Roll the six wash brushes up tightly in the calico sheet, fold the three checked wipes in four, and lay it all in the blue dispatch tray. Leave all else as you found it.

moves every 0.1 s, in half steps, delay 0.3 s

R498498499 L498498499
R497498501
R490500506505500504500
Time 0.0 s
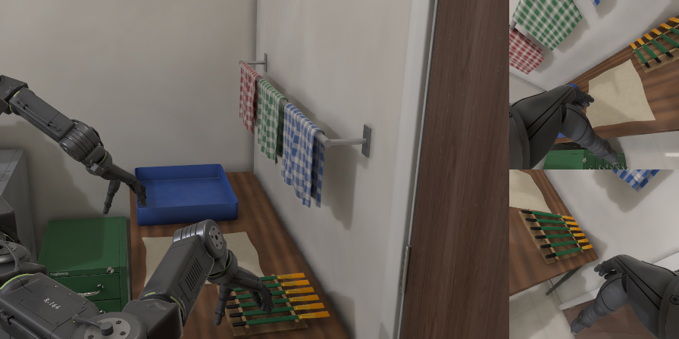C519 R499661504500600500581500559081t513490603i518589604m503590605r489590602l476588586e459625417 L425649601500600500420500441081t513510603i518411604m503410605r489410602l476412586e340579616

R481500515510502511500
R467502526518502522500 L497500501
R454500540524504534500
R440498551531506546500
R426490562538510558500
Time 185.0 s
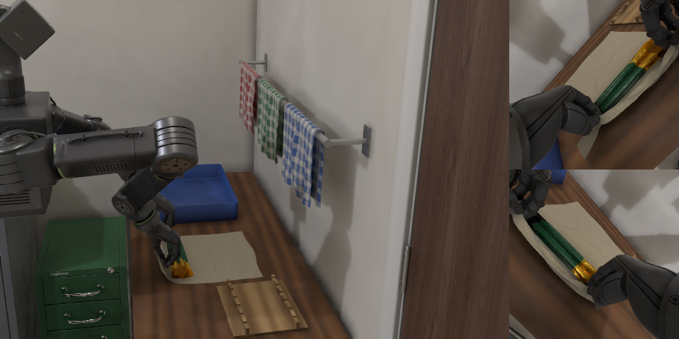C519 R449685600490599497594511532000t513539602i518548605m504545604r489542602l476544592e463591544 L440685643489599499401489492000t513457600i519452605m504453605r490459602l476457592e379632705

hold
hold
hold
hold
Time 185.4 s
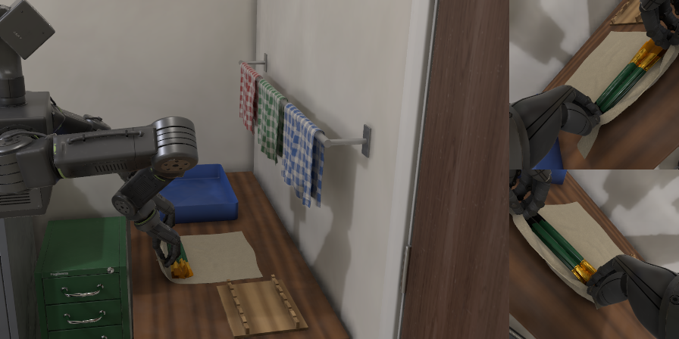C519 R449685600490599497594511532000t513539602i518548605m504545604r489542602l476544592e463591545 L440685643489599499401489491000t513457600i519452605m504453605r490459602l476457592e379632705

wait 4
R503498499499500502500 L503498499501500503500
R507498499500500504500 L506496501500500504500
R511496501498500508500 L511496501499500506500
R515496501497500510500 L514496502500500509500
R517494502496500509500e502500483 L517494502499500511500e526488497
R519494502496500509500e501506479 L519494502499500511500e530482497
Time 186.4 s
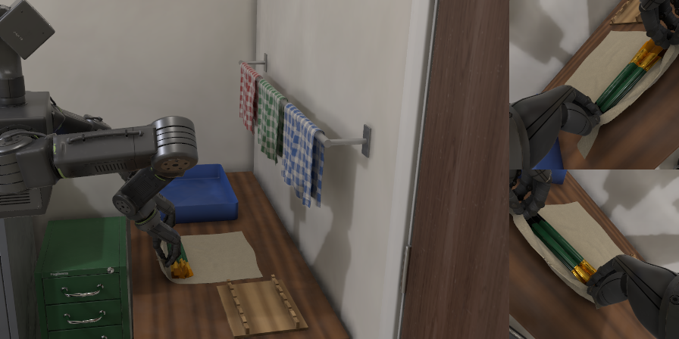C519 R449685600489599496594512532000t513539602i518548605m504545604r489542602l476544592e463591544 L440685643488599499401488491000t513457600i519452605m504453605r490459602l476457592e380632705

R519494502497502512500e503510475 L519494502499500511500e532478498
R519496502497502512500e502510477 L519494502499500511500e530480497
R519496502497500512500e501512479 L519494502499500511500e531478495
R519498502497500512500e502512481 L519496502498500513500e529482494
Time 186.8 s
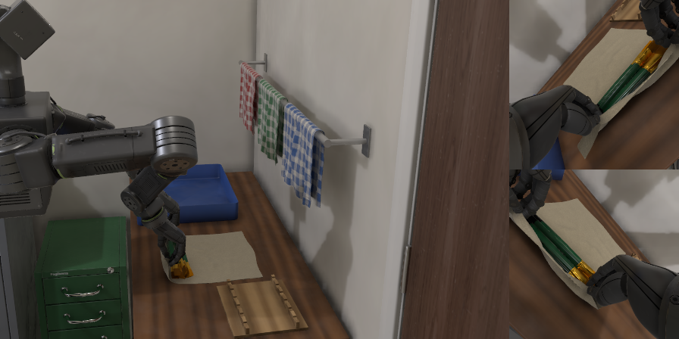C519 R452684600484598494593517532000t513540602i518548605m504545604r489542602l476544592e463590542 L443685644483598498402483491000t513457600i519452605m504453605r490459602l476457592e383631704

R521498503497500512500e502514483 L519498502498500513500e530482492
R521500503497500512500 L521500503498500513500e531482491
R521500503497500510500 L521500503501500512500e530482492
R521502503497500510500 L521500503501500512500e528484492
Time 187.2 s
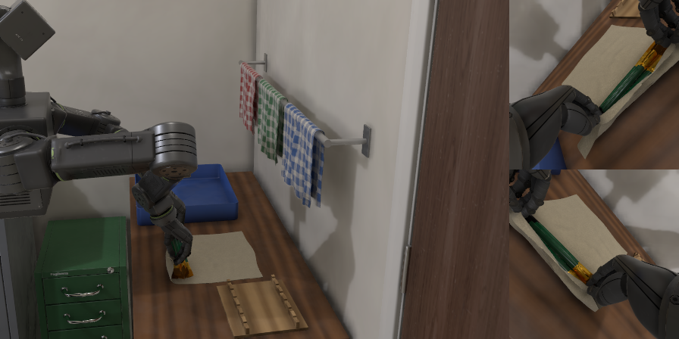C519 R455684601477597492592524531000t513540602i518548605m504545604r489542602l476544592e463592538 L446684644476597498403476492000t513457600i519451605m504453605r490459602l476457592e388627704

R519502502497500510500 L521502503499500511500e527486491
R519502502497500510500 L519500502499500511500e527482491
R516500503497500510500 L517500502500500509500e523482493
R512500503 L513500502499500506500e521482493
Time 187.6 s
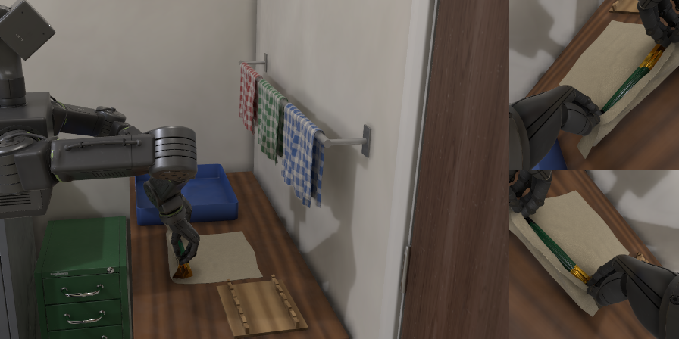C519 R458684602471595490590531530000t513540602i518548605m504545604r489542602l476544592e464593537 L449684645469595498405469492000t513457600i519451605m504453605r490459602l476457592e393624703

R506500501497500505500 L508500502500500504500e519484493
hold
L500498500
hold
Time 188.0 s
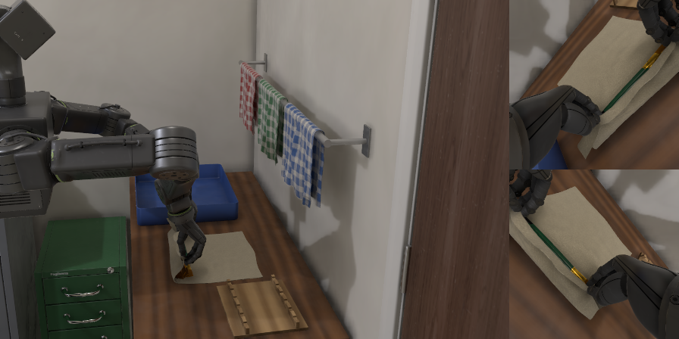C519 R461684602465593489588536530000t513540602i518548605m504545604r489542602l476544592e464593537 L452684646464593497407464492000t513457600i519451605m504453605r490459602l476457592e396622701

hold
R500500500 L501498498499500502500
R503500499 Le508490497
R504500500500500504500 L504500500500500504500
R509500500499500506500 L508500502499500506500e519480493
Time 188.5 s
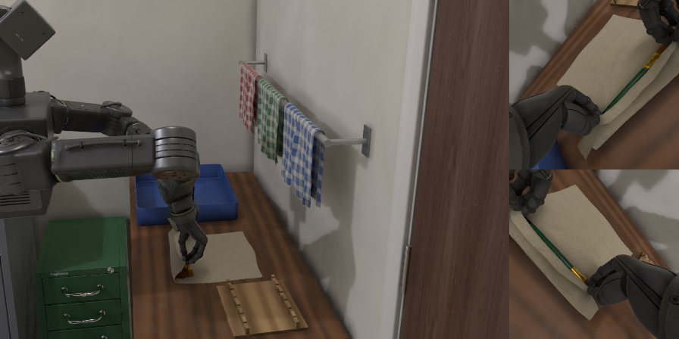C519 R461684602464593488588538529000t513540602i518548605m504545604r489542602l476544592e464593537 L453685646463593497407463492000t513457600i519451605m504453605r490459602l476457592e398620701

R511502501498500508500 L511502501498500508500e519482493
R513502502498500508500 L513502500498500508500e523484489
R514502502497500507500 L514502502500500509500e524484487
R514502502497500507500 L514502502500500509500e524484487
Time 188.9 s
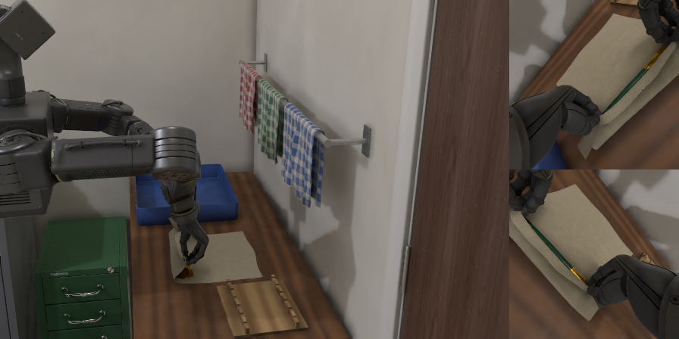C519 R462685603463592488587539529000t513540602i518548605m504545604r489542602l476544592e464594537 L454685646461592497408461492000t513457600i519451605m504453605r490459602l476457592e399619701

R514504502497500507500 L514502502500500509500
R514504502498500508500 L515502501498500508500
R513502502498500508500 L513502502498500508500
R513502502498500508500 L513500502498502508500
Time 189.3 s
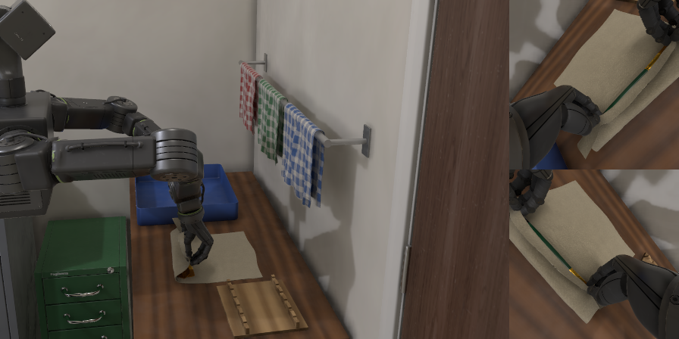C519 R465685603459590486585544529000t513540602i518548605m504545604r489542602l476544592e464595538 L456685646456590496410456492000t513457600i519451605m504453605r490459602l476457592e403616699

R509502500 L508500502499502506500
R506502501498498504500 L506500501500500504500
hold
hold
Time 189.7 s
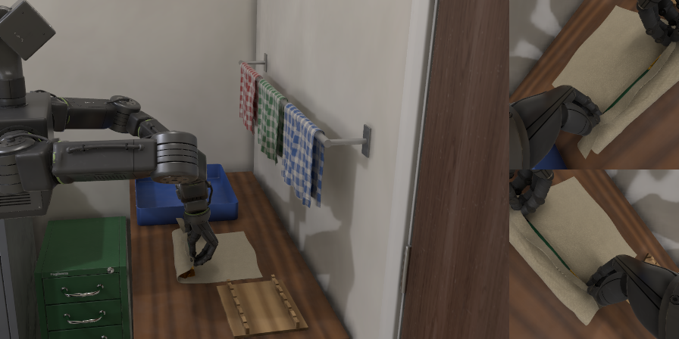C519 R467686604454588485583548528000t513540602i518548605m504545604r489542602l476544592e464596538 L458686647452588496413452493000t513457600i519451605m504453605r490459602l476457592e405615697

R498498499
hold
hold
hold
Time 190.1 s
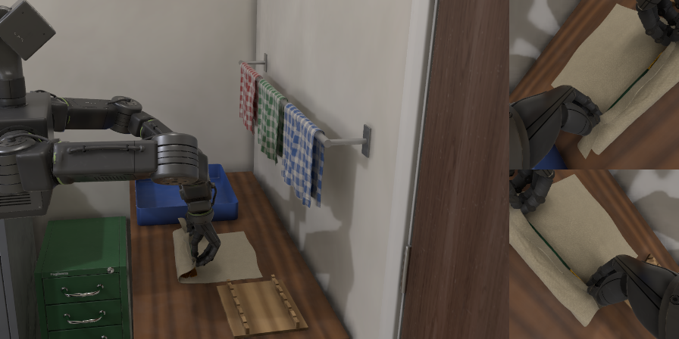C519 R468686604453587484582550528000t513540602i518548605m504545604r489542602l476544592e464597539 L459686647450587495414450493000t513457600i519451605m504453605r490459602l476457592e406615696

hold
hold
hold
R501500498 L500500500499500502500
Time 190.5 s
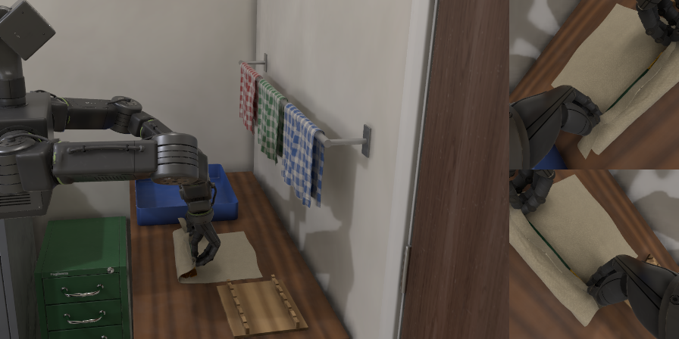C519 R468686604453587484582550528000t513540602i518548605m504545604r489542602l476544592e464597539 L459686647450587496414450493000t513457600i519451605m504453605r490459602l476457592e406615696

R504500500499502502500 L504500500
R506500501500502504500 L507502499500500504500e513488491
R510502503499500506500 L509502500500500504500e520488485
R511502501499500506500 L513502502502500505500e520484485
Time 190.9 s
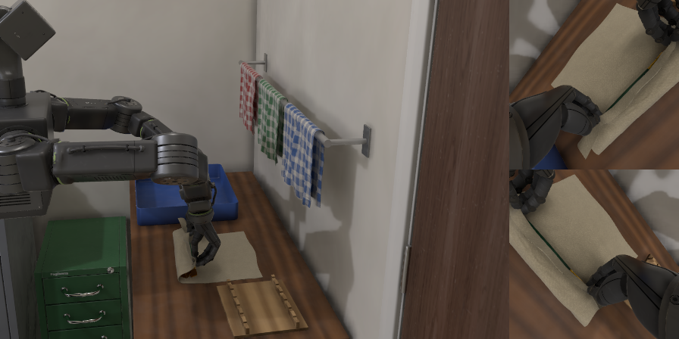C519 R468686604453587484582550528000t513540602i518548605m504545604r489542602l476544592e464597539 L459686647450586495414450493000t513457600i519451605m504453605r490459602l476457592e406615696

R511502501497500505500 L513502502499500506500e518490486
R511502501497500505500 L514502502499500506500e516498485
R513502502497500505500 L513502502
R513502502 L513502502500500504500
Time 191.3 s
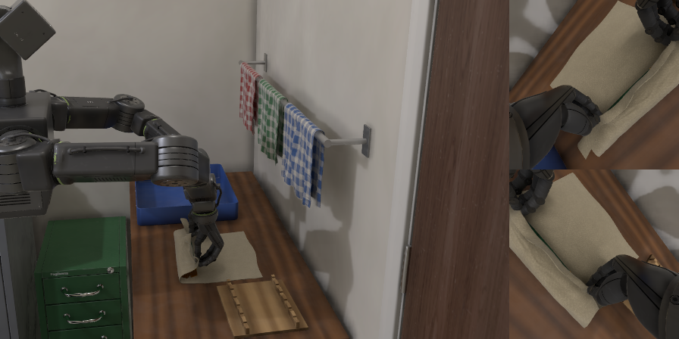C519 R470686604450585483580553528000t513540602i518548605m504545604r489542602l476544592e464598539 L461686647447585495415447493000t513457600i519451605m504453605r490459602l476457592e408614695

R513502502498500504500 L513502502500502504500
R511504501500500504500 L513504502500500504500
R511506501 L510506503500500504500
R509506500 L508506502
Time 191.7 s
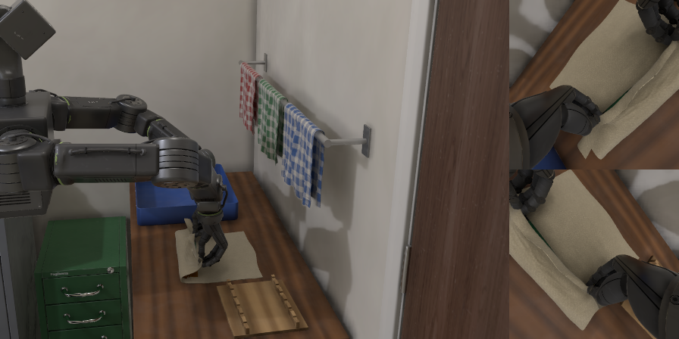C519 R472687605448583482579555527000t513540602i518548605m504545604r489542602l476544592e464599540 L463687648445583495417445493000t513457600i519451605m504453605r490459602l476457592e411613693

R506508501 L506508501
R506508501 L506508501
R504510500 L504508500
R504508500 L504508500
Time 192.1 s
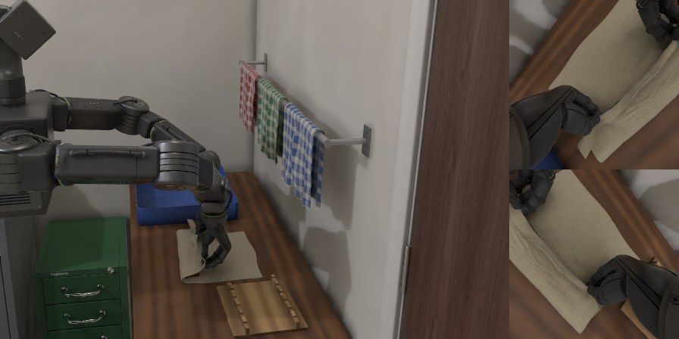C519 R474688605446582482578557527000t513540602i518548605m504545604r489542602l476544592e464601541 L465688648443582495418442493000t513457600i519451605m504453605r490459602l476457592e412614691

R503506499
L500504500
hold
R498500499 L498500499
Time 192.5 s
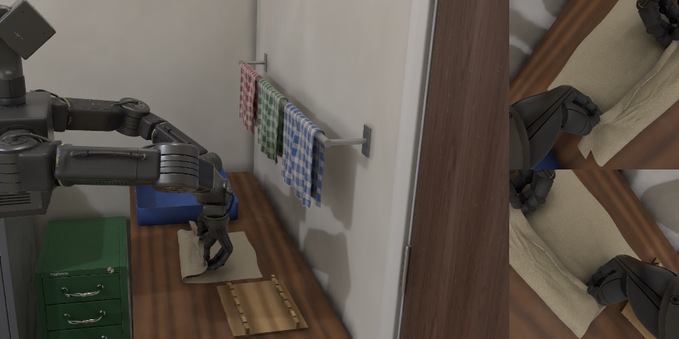C519 R475689605446582482578557527000t513540602i518548605m504545604r489542602l476544592e464603542 L466690649443582495419442493000t513457600i519451605m504453605r490459602l476457592e413615690

hold
hold
R498498499499500502500
hold
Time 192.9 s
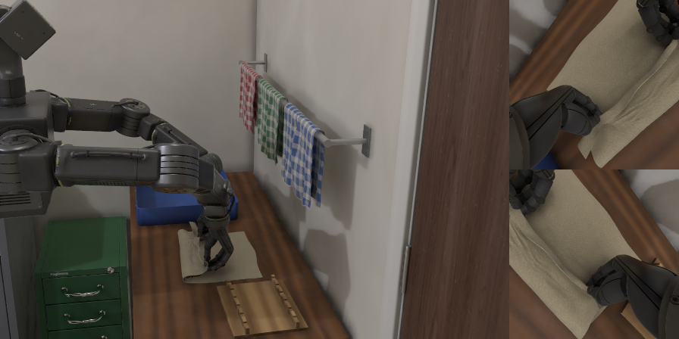C519 R475690605446582482578557527000t513540602i518548605m504545604r489542602l476544592e464603542 L467690649443582495418443493000t513457600i519451605m504453605r490459602l476457592e413615690

hold
R498500499499500502500t504526483i498480490m500492496 L499498497501500503500t504477485i497520490m500509495r500499500l500499500
R496500500498500504500t502513494i499487495m499496499r500503500l500503500 L499498497500500504500t502490495i498513495m500505497r500497500l500497500
R496500500497500505500t500494501i499499499m499504501r500507500l500507500 L497498496499500506500t500509503i498501499m500498500r500493500l500492500
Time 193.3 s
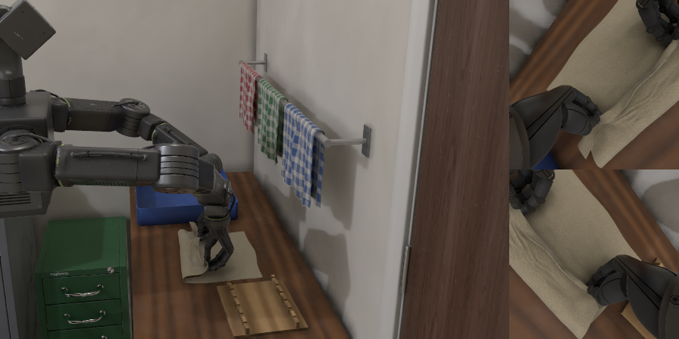C519 R475690605445582482577557527000t513540601i518548605m504545604r489542602l476544592e464603542 L467690649443582495418443493000t513457600i519451605m504453605r490459602l476457592e413615690

R495498502497500507500t499488503i499502500m499506501r500507500l500509500 L495498497499500506500t499515504i499498500m500496500r500491500e511492492
R493498501t499485503i498503499m500507501r500508500 L495496497t499518504i498496500m500494500r500492500l499493500
R491496500498500504500t500485502i499507500m500508501r500508500l500506500 L492494498501500503500t500517502i499493500m500493500r500492500l500493500
R490494497t500493500i500504500m500504500r500505500l501504500 L491492496t500507501i500496500m500496500r500496500
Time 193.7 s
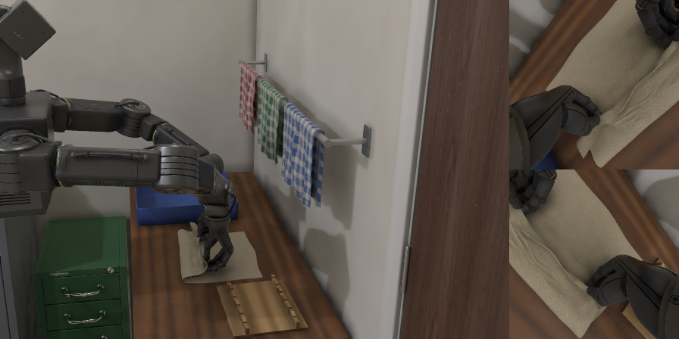C519 R475690605444580481576559526000t513538602i518549606m503547605r489547602l476548592e464604543 L467690648441580495420441494000t513460601i518451605m503452605r490454602l476452592e414616689

R490492497t500493500i500507500m500507500r500507500l501508500 L490492497t500507500i500493500m500493500r500493500l500492500
R490492497t500498500i500504500m500503500r500504500l500505500 L490492497t500502500i500496500m500496500r500496500l501495500
R490492497t500493500i500508500m500508500r500508500l500508500e499490502 L488492497t500507500i500492500m500492500r500492500l501492500e498488504
R490492497t500496500i500504500m500504500r500504500l500504500 L488492497t500503500i500497500m500497500r500496500l501497500e502488501
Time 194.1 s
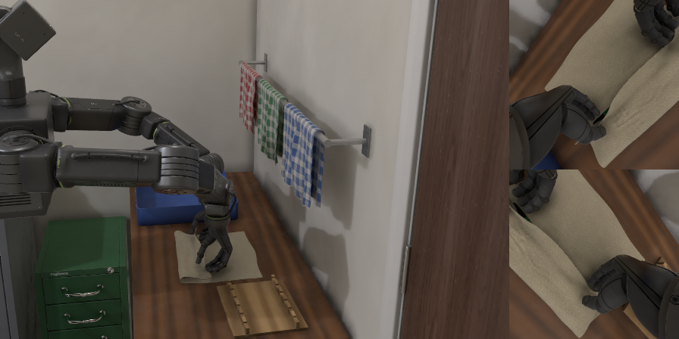C519 R474689606442579480575561525020t513523604i517554605m503555605r489555602l477556592e464604543 L466689648439579495421439493020t512478605i517445605m503445605r490445602l476444592e414614689

R488492497t500492500i500508500m500508500r500508500l500508499 L490492497t500507500i500493500m500493500r500492500l500493500e502486501
Rt500493500i500506500m500506500r500506500 L492494498501500498500t500507500i500494500m500494500r500494500l500494500e499494502
R493496497501500498500l500505500 L492494498r500495500
hold
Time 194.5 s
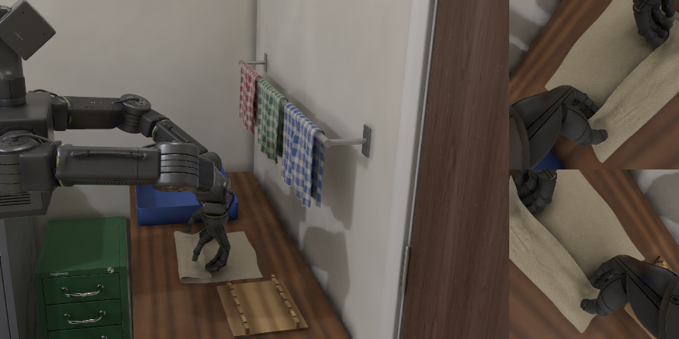C519 R472688605442579480575561525033t512517604i517562605m503562605r489562602l477564592e464603543 L464688648439579495421439493032t512483605i517438605m503438605r490438602l477436592e414612690

Rr500501500 Ll500499500
hold
R498498499
hold
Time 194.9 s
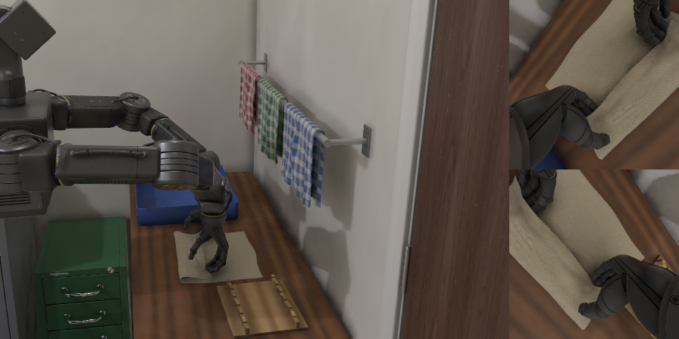C519 R471688605443579480575561526044t512511604i517567605m503568605r489568602l477570592e464602542 L463688648440580495420440493044t512489605i517433605m503432605r490432602l477431592e413611690

hold
R496498498501500498500 L496500498501500498500
R494498499500500496500t500498500i500503500m500503500r500503500l500502500 L496500498500500496500t500502500i500497500m500497500r500497500l500497500
R492498498503500490500t500497500i500504500l500503500 L493500497501500489500t500503500
R488498501505500485500t500498500i500502500l500502500 L489498495501500485500
R484498501507500481500t500495500i500505500m500505500r500505500l500504499 L487498496501500480500t500505500i500495500m500495500r500495500l501498500
R479498501509500478500t500498500i500502500m500502500r500502500l500502500 L483498494501500476500t500503500i500497500m500497500r500497500l500498500
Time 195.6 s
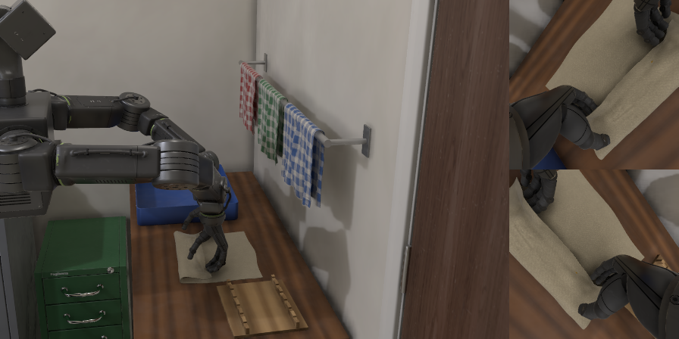C519 R471688605444580481576560526047t512510604i517569605m503569605r489570602l477571592e464601542 L463688648441581495420441493047t512490605i517431605m503431605r490430602l477428592e413611691

R479500499509500476500t500493500i500506500m500506500r500506500l500505498 L483500494501500474500t500506500i500494500m500494500r500494500l500495499
R479498501510500474500t500498500i500502500m500502500r500502500l501501500 L483500494501500474500t500503500i500497500m500497500r500497500l500497499
R480500499509500473500t500493500i500507500m500507500r500507500l500505498 L484502492501500474500t500507500i500493500m500493500r500493500l500494498
R482502500508500475500t500494500 L485502495501500474500
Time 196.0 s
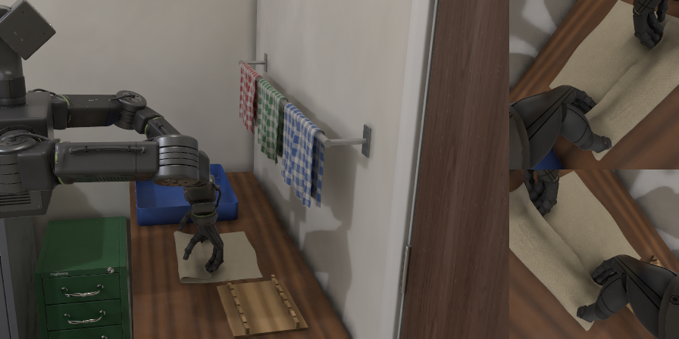C519 R469688606453587484582550528055t512506604i518573605m503573605r489574602l476576591e464599541 L461688647451587496413450493056t512495605i518427605m503427605r490426602l477425592e410611694

R483504498508500475500l500505498 L485504495502500472500
R486506498509500473500e502522487 L488506497502500472500m500499500r500499500
R488506497509500471500e502526487 L488506497503500470500e478512514
R491508496509500471500 L490508497503500470500e479514512
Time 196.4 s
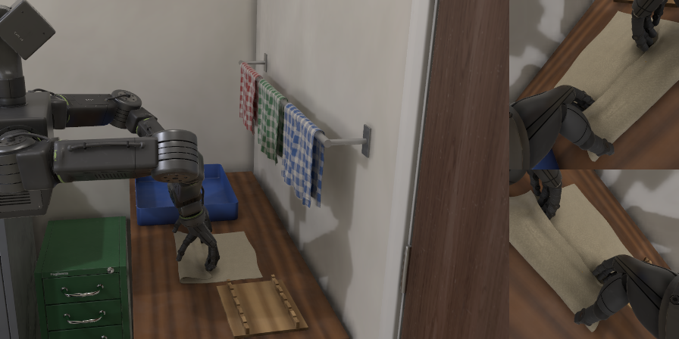C519 R467688606466593488588536530069t512498604i518580605m503580606r489581603l476581590e464596541 L459689646464593497407464492070t512502605i518419606m503419605r490419602l477420590e406611698

R493510497511500472500 L491508496503500470500e479514512
R492510498510500474500t500501500 L492510498500500471500r500501500l500499500
R492510498509500476500 L492510498501500474500t501495500i500502500m500502500r500506500l500503501
R492508498509500478500 L492508498501500476500t501499500i500501500m500501500r500501500l500499500
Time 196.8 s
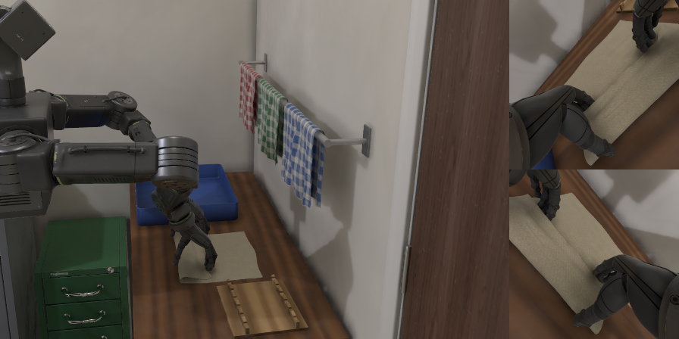C519 R466690606481598493593520531071t512497604i518581605m503581605r489581602l477582589e464599539 L458690646480598499402480492071t512503605i518419605m503419605r490418602l477420590e401613700

R492506498507500481500 L495504497502500481500r500499500
R495504497504500487500 L495502496500500487500t500502500i500499500m500499500r500497500
hold
hold
